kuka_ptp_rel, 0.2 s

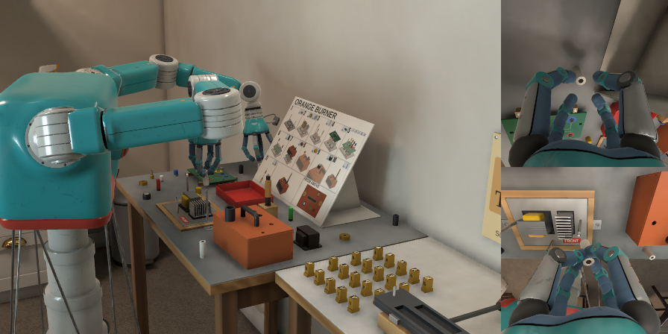R joints 97 23 -73 100 -84 89 35, 355 27 150, 0 0 -100, -46 -89 0, 8, tips 0 -4 121, 8 0 122, 0 17 124, -9 0 122. L joints 75 69 -81 71 -70 67 -5, 562 414 65, 12 -22 -97, 94 -28 18, 34, tips 0 24 123, 24 0 123, 0 -24 123, -24 0 123. Torso joints 393. Base. Camera 238 -1510 638, 14 94 -30, 99 -15 0

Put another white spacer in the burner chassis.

R: PTP_REL {A1 -0.20, A2 -1.45, A3 -0.64, A4 -1.62, A5 -0.71, A6 -0.51, A7 -0.33}
R: GRIP(0.0)
R: SET_index({index_x 0.0, index_y 1.0, index_z 0.0})
R: SET_middle({middle_x 0.0, middle_y -1.0, middle_z -1.0})
R: SET_ring({ring_x -1.0, ring_y 1.0, ring_z 0.0})
L: GRIP(34.2)
